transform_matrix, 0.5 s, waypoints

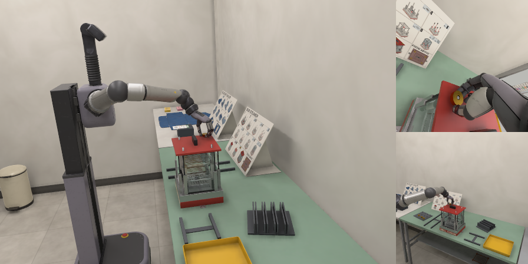R 564 -338 1044, 0 0 -100, 86 -51 0, 23, tips 5 22 104, 16 58 105, 3 58 105, -11 53 102. Base. Camera 342 -1776 1503, 12 95 -29, 99 -15 -6
matrix: 0.512 0.859 -0.002 0.564 0.859 -0.512 0.003 -0.338 0.001 -0.003 -1.000 1.044; gripper: 0.023; thumb: 0.005 0.022 0.104; index: 0.016 0.058 0.105; middle: 0.003 0.058 0.105; ring: -0.011 0.053 0.102
base: 0.000 0.000 0.000

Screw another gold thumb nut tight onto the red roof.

matrix: 0.393 0.919 -0.003 0.556 0.919 -0.393 -0.002 -0.282 -0.003 -0.002 -1.000 1.081; gripper: 0.050; thumb: 0.012 0.007 0.104; index: 0.017 0.070 0.105; middle: 0.003 0.071 0.105; ring: -0.011 0.070 0.102
